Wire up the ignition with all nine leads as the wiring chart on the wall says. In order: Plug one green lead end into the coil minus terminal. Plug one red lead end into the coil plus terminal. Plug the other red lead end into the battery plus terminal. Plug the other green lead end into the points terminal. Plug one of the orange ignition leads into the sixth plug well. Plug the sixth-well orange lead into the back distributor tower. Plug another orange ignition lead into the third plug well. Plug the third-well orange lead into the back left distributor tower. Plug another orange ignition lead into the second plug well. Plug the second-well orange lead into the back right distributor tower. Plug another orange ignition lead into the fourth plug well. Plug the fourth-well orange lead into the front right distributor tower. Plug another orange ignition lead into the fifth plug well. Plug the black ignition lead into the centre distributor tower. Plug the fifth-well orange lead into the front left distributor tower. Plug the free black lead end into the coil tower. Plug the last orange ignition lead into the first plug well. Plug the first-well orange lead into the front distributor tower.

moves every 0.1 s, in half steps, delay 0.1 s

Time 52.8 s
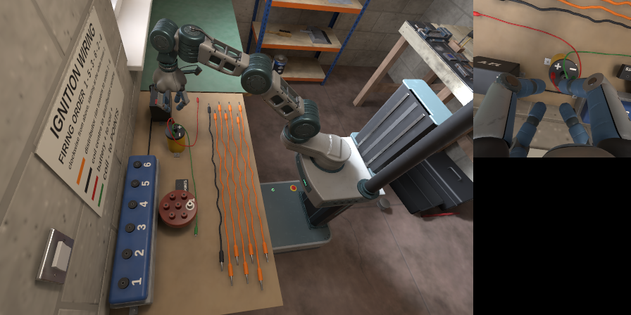C556 R462659414499600500461500408036t500473657i527500658m500528658r473500657e531617407

R529478550501444498500
R530506561498442499500
R530532572498442499500
R527550582500444500500e542480560
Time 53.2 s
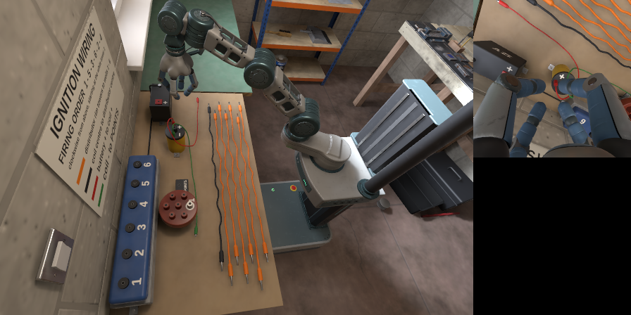C556 R468656424500600500500500400034t500473657i527500658m500527658r473500657e537612415

R525564587502446501500e536488564
R522572588500450500500e531508570
R517568575500460500500e523538573
R513560562500468500500e517550566
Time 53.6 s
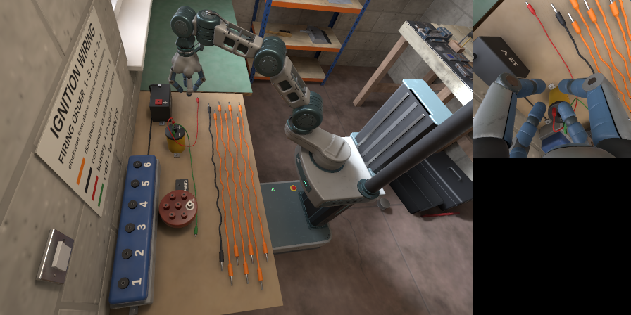C556 R473669442500600500536500407034t500473657i527500658m500527657r473500657e543615429

R513556557500470500500e514548553
R513564562499468502500e514552549
R512576572500466500500e512576554
R512584581500464500500e509586555
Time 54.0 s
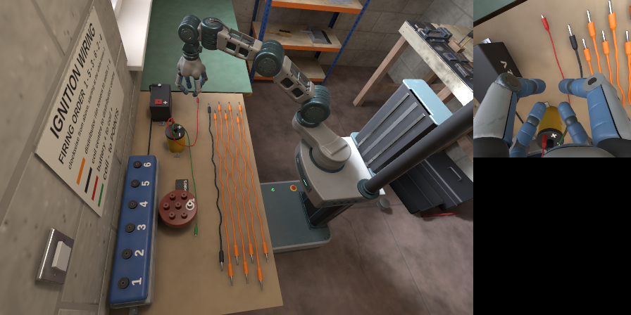C556 R475683454500600500557500418034t500473657i527500658m500527657r473500657e545628440

R513584579499462502500e507582554
R511588574500462500500
R508582571500460500500
R507568559499464502500
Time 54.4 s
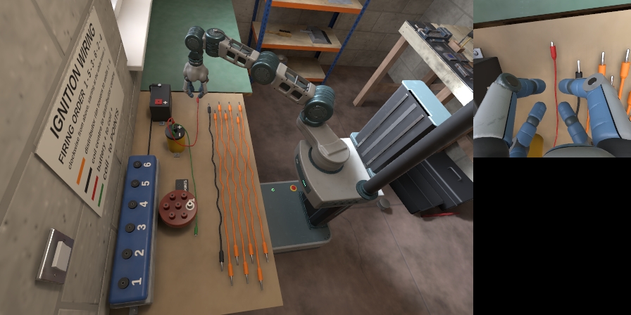C556 R478700470501600500577499436034t500473657i527500658m500527657r473500657e545645451

R505554545499472502500
R502532523502482501500
hold
hold
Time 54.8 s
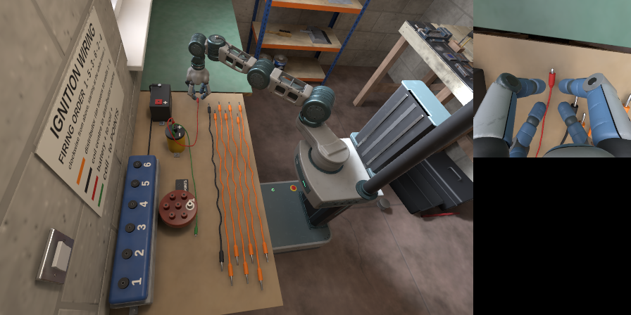C556 R478710478500600500587500451034t500473657i527500658m500527657r473500657e545654454

hold
hold
R500500500
R500500500t500502500i497500500m500498500r502500500
R500514500498508499500t500503499i495500498m500495498r505500498
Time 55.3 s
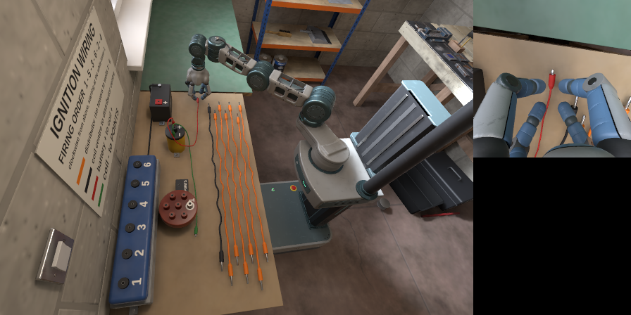C556 R479709478500600500587500451034t500474657i526500658m500526657r474500657e545654454

R498530499498518499500t500501500i499500500m500499500r501500500
R500538500500518500500t500505498i492500497m500492497r508500497
R500536500500510500500t500500501i501500501m500501501r499500501
R500530500500504500500t500504498i493500497m500493497r506500497
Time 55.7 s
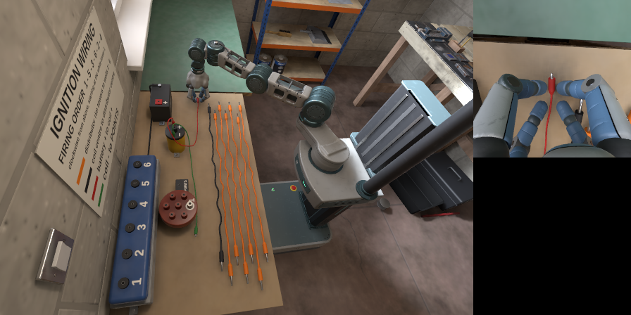C556 R479716478500600499582499442025t500478656i521500656m500521656r479500656e545659454

R500524500t500499501i502500501m500502501r498500501
R501518498t500504499i494500498m500494498r506500498
Rt500509496i486500494m500486494r514500494
Rt500513494i480500490m500480490r520500490
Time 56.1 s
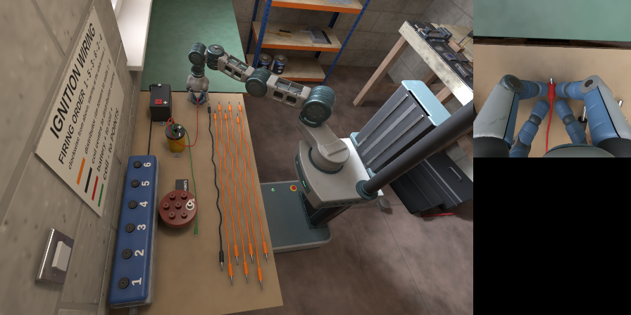C556 R478719478500600500581500442016t500481655i516500655m500516654r484500654e545663454

Rt500496502i507500503m500507503r493500503
Rt500494503i510500504m500514506r488500505
R500504500t500493503i511500504m500516506r487500505
R500508500t500494503i509500503m500507503r494500503
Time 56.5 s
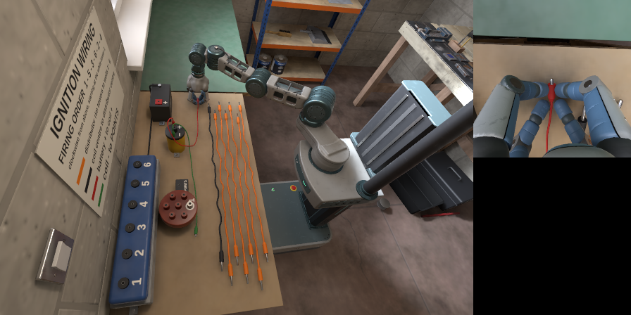C556 R478719478500600500581500442024t500479657i521500657m500521657r478500657e545663454

R500512500t500495503i508500503
R500514500
Rt500495502
hold
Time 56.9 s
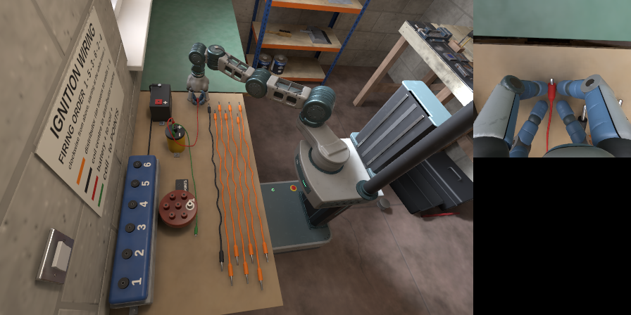C556 R478719478500600500581500442026t500478657i523500657m500522657r477500657e545663454

Rm500503501
Rt500497502i504500502m500501501r499500501
Rt500504501i497500501m500496501r504500501
Rt500505500i496500500m500496500r505500500
Rt500506500i494500500m500494500r506500500
Rt500507499i494500499m500494499r506500499
Rt500501500i499500500m500495500r506500500
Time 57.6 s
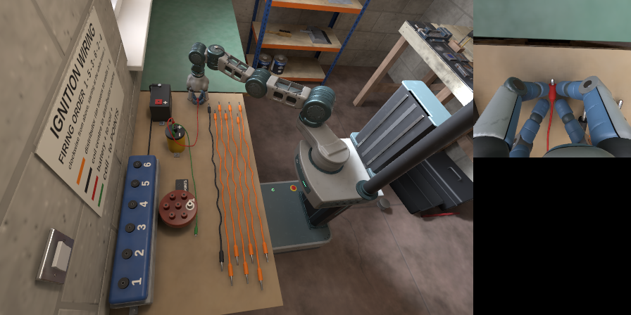C556 R478719479499600500581501442017t500482658i520500658m500518658r482500658e545663454

Rm500495500r506500500
Rm500500499r505500500
Rt500506497i493500497m500495497r504500497
Rt500508497i490500496m500492496r507500496
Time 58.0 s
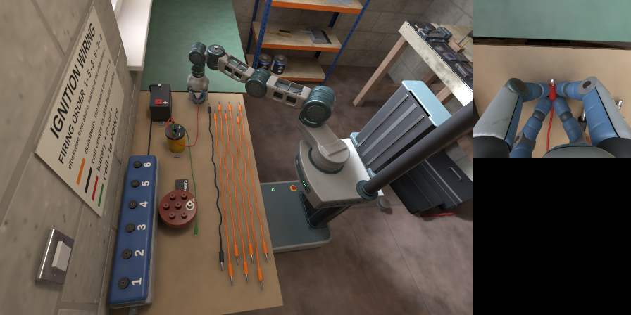C556 R478719478499600500581501442014t500483658i521500658m500516658r487500658e545663454

Rr507500496
hold
hold
R504492497499506502500
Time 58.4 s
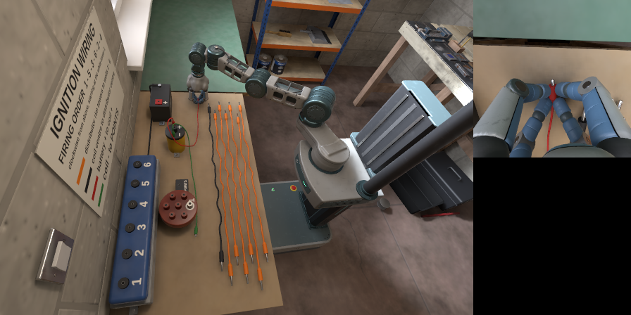C556 R478719478500600500581500442012t500484657i519500657m500515657r487500657e545663454

R504468495500514504500
R506440487501530512500
R509430476502542519500
R510440469502542519500
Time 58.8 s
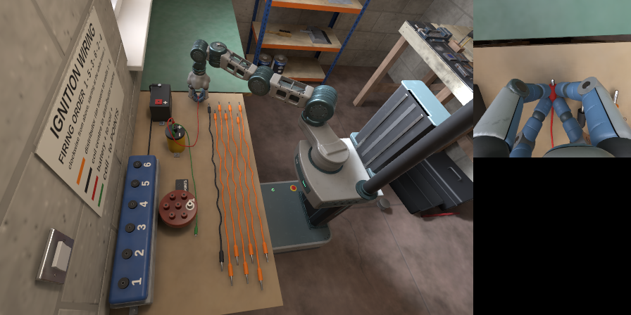C556 R479711477494600501572505430011t500485658i519500658m500515657r487500657e552657454

R508454469499536515500
R502464468498534514500
R503462461498538519500
R505458453496546522500
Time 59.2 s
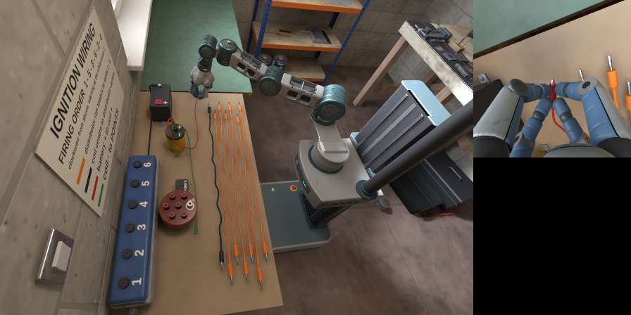C556 R480701470483598505549513414011t500485658i519500658m500515657r487500657e560657449

R502458445495550524500
R498464444495550524500
R490472446492550525500
R485478448488550525500
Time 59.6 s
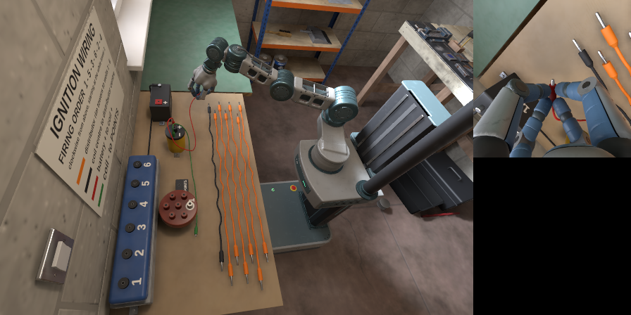C556 R480693460468594509513514402011t500485658i519500658m500515657r487500657e569652438

R480484448485548526500
R477490451484548528500e543444470
R472496456484546528500e539432470
R470496457481544531500e525464472
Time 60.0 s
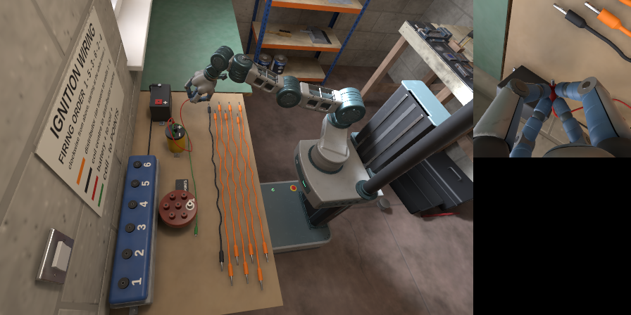C556 R475690450454588514476503403011t500485658i519500658m500515657r487500657e575645431

R461506461479544530500e511514472
R460510468476544531500e505524476
R458512471475542533500e503514479
R458518476474540532500e497522483
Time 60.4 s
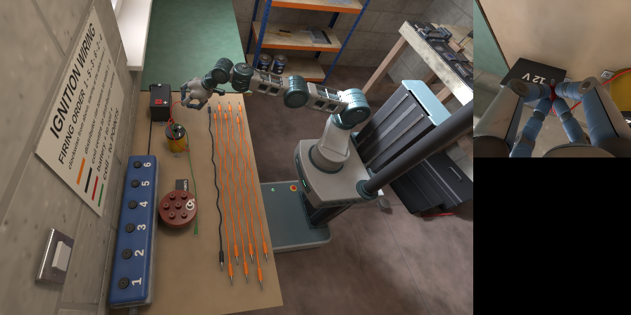C556 R467691442441579518449481416011t500485658i519500658m500515657r487500657e576648426

R458516482474538532500e496532485
R461518488475536530500
R473516491478528527500e500514491
R482510496481522522500
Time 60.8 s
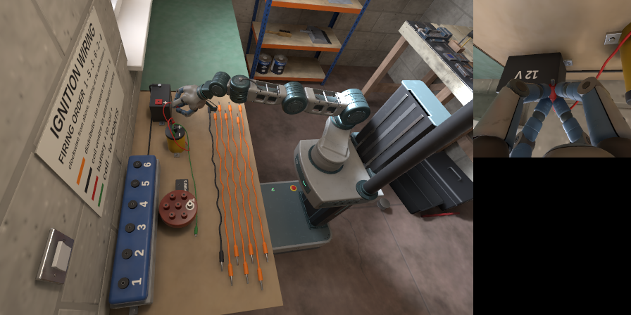C556 R458694439430569522436455438011t500485658i519500658m500515657r487500657e575653423

R494504499489512513500
R497500501496504505500
hold
R500500500500500500500
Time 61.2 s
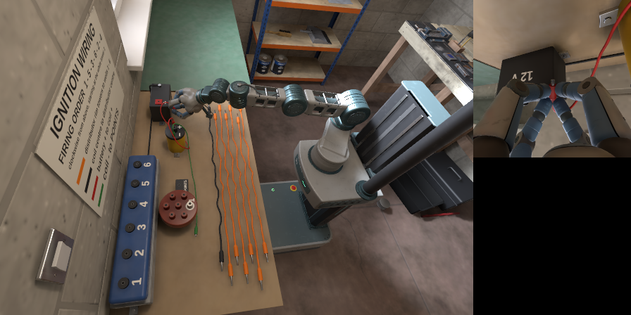C556 R457695439427564523436446446011t500485658i519500658m500515657r487500657e576654423

R500500500
R497498501e497492501
R491492505
R485490508
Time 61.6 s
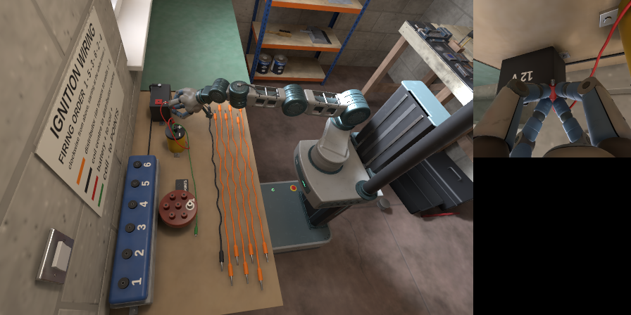C556 R456694439427564523436446446011t500485658i519500658m500515657r487500657e575652423

R483496507
R487496505
hold
hold
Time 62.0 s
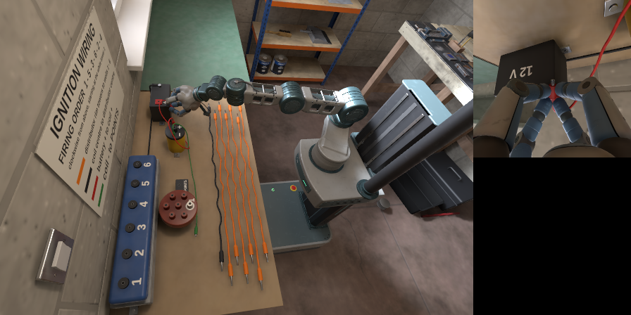C556 R453693440427564523436446446011t500485658i519500658m500515657r487500657e572652424

hold
Rm500503500r497500500
hold
Rm500503500r497500500
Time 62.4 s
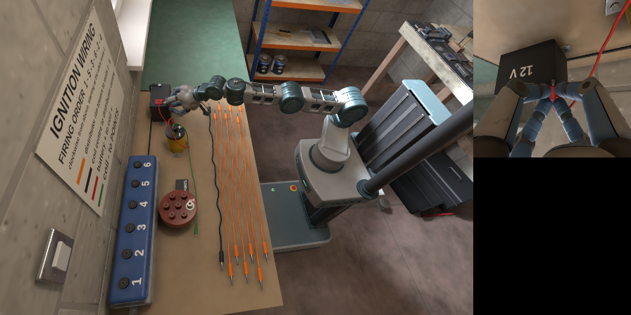C556 R453693440427564523436446446013t500485658i519500658m500517658r486500657e572652424

Rt500505498m500503500r497500500
Rm500503500r497500500
Rm500503500r497500500
hold
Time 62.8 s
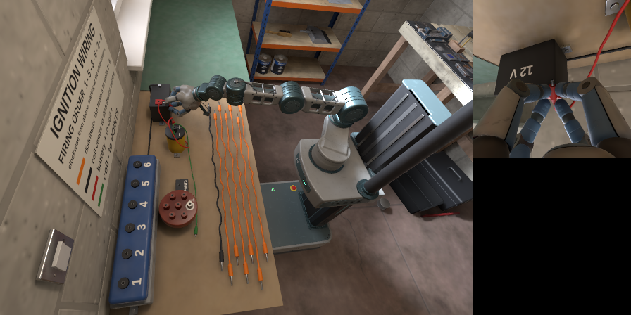C556 R453693441427564523436446446016t500485657i519500658m500520657r482500657e572652424

hold
hold
R496504500r498500500
R490508502
R488510503
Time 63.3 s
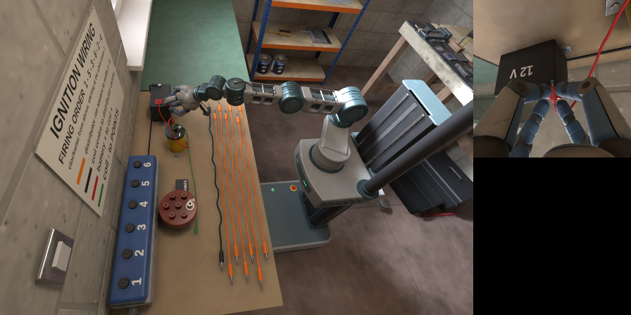C556 R453694441427565523435446446017t500485658i519500658m500521657r480500657e572652425

R485512504
R483510503
R480508504
hold
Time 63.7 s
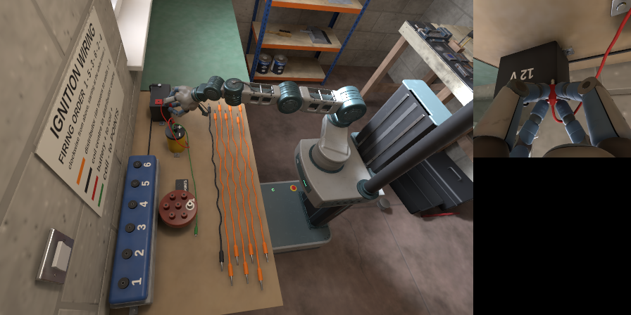C556 R452696442428565523435446446019t500483658i519500657m500521657r479500657e570653425

hold
R491500496
R495498496
hold
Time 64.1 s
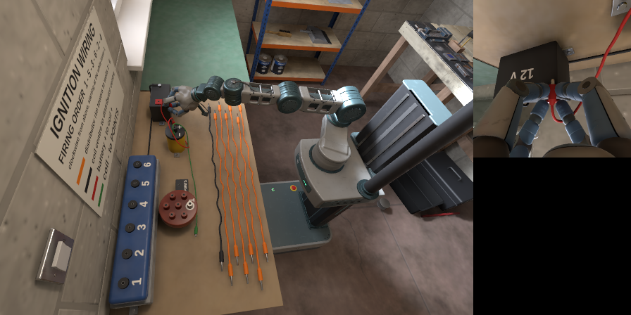C556 R452695442428565523435446446019t500483658i519500657m500521657r479500657e570653425

hold
Rt500512497i495500500m500495500r505500500
Rt500511498
Ri494500499m500495500r505500500
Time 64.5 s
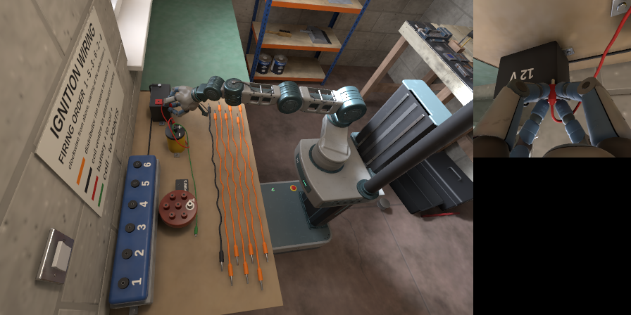C556 R452695442427565523435446446015t500484660i519500659m500518657r482500657e571653425

Ri493500498m500495500r505500500
Rm500495500r505500500
Rm500495500r505500500
Rm500496500r504500500
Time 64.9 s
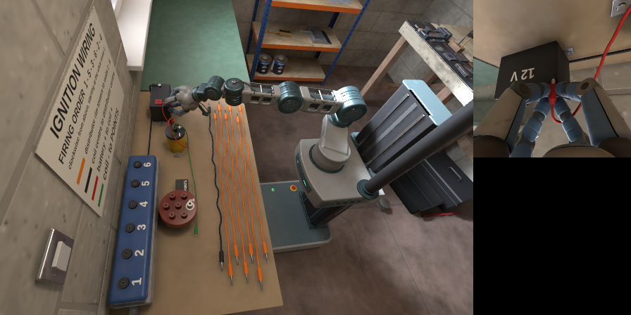C556 R452695442428565523435446446010t500484661i519500659m500513658r487500658e571653425

hold
Rm500495499r504500499
Rm500493498r507500499
Rm500492498r507500498
Ri493500498m500491497r509500497
Rm500489495r510500495
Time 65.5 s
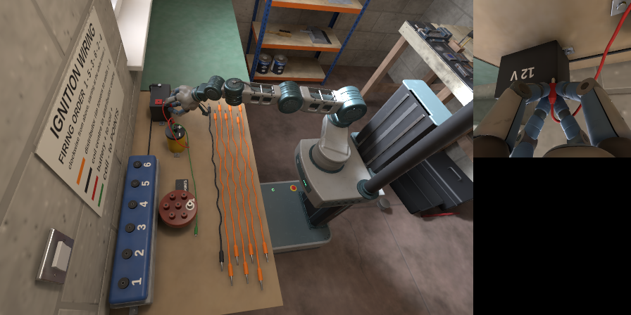C556 R452695442427565523435446446009t500483661i520500660m500511659r489500659e571653425

R496496494i494500499m500490495r509500495
R504484491
R504462491
R497442496
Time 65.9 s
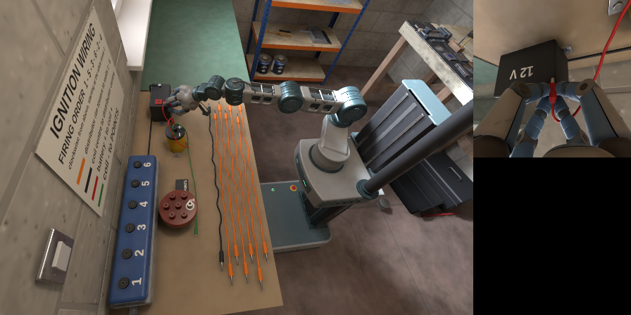C556 R453691440427564523436446446008t500484661i520500661m500511659r490500658e572651424

R476450508
R451474519501500503500
R439492520
R441498521e443512513
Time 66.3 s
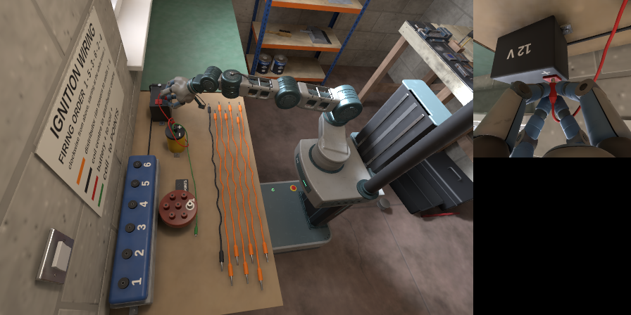C556 R445685443426564523436446446008t500484661i520500661m500511659r490500658e564648427

R458498513e458510509
R480500506
hold
R502498501501502503500
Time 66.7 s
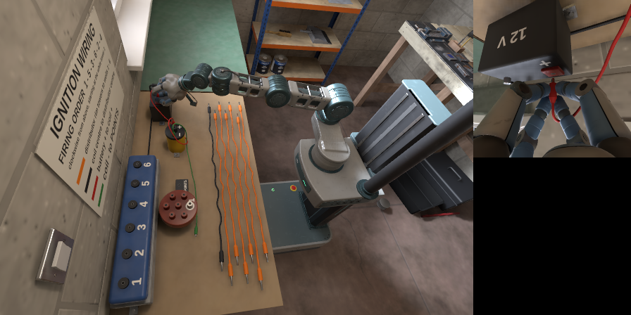C556 R439685445426564523436445446008t500484661i520500661m500511659r490500658e558649428

hold
hold
R499500497502498501500
R498502495503496499500
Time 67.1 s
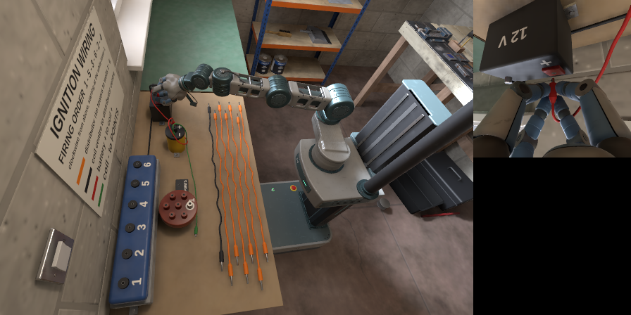C556 R439685445426563524437445445008t500484661i520500661m500511659r490500658e559649427

R499504497
R500506500
R500510500
R500512500
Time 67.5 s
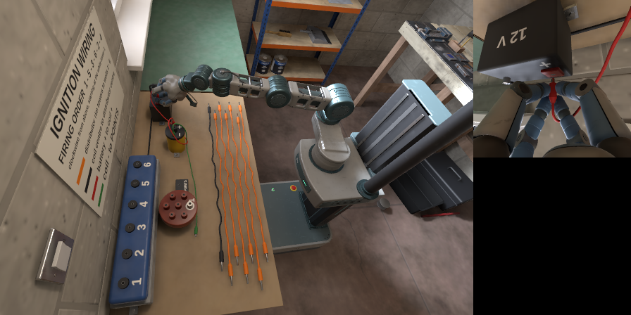C556 R439686445426563523437446444008t500484661i520500661m500511659r490500658e559650427

R501512498
R500508500
R500506500
hold
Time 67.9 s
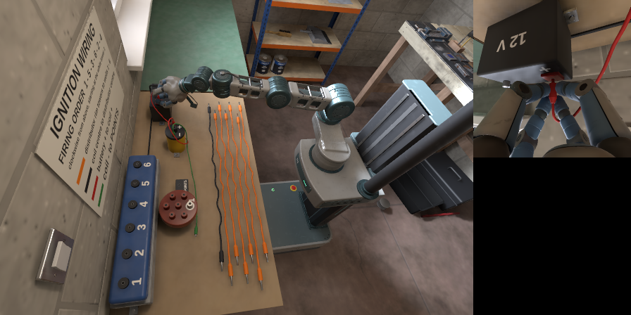C556 R439687445426563523437446444008t500484661i520500661m500511659r490500658e559650427

hold
hold
R498510499
R498514499501500498500
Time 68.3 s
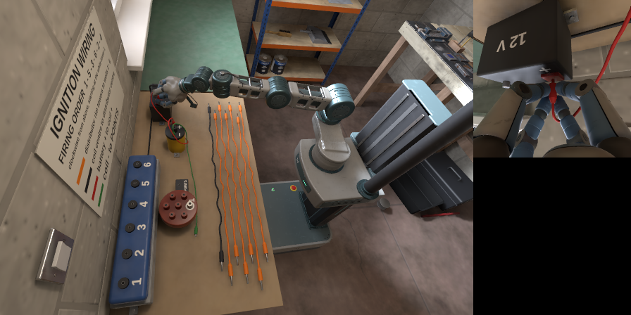C556 R439687445426563523437446444008t500484661i520500661m500511659r490500658e559650427

R498518499
R497520501
R497522501
R498526499m500498498r501500499
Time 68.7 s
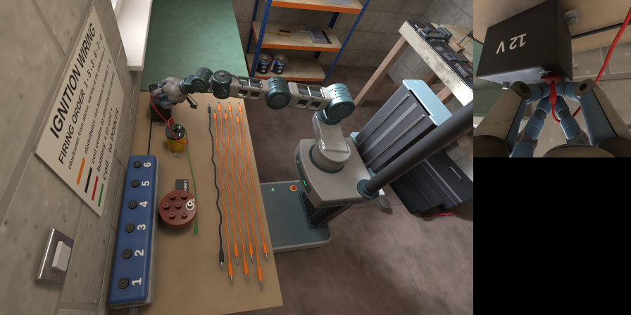C556 R439688445425562523437446444008t500484661i520500661m500512659r490500658e559651427

R498530499m500499498r502500498
R498532499r502500498
Ri496500499m500493496r504500497
Rm500489494r506500496
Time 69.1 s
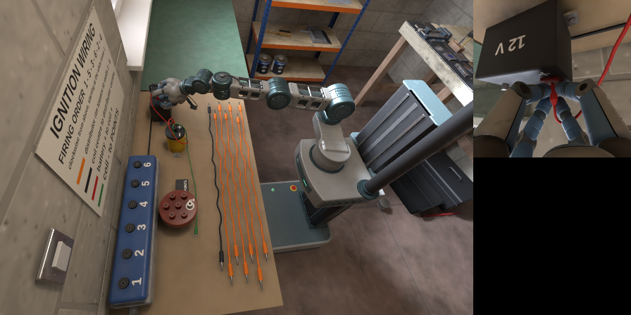C556 R439689444425562523438445444010t500486660i519500660m500515659r488500658e559651427

Rm500488494r508500496
R497530501
hold
R497522501t500492497i502500497m500509499r488500500
R498508499t500490496i504500496m500511498r485500500
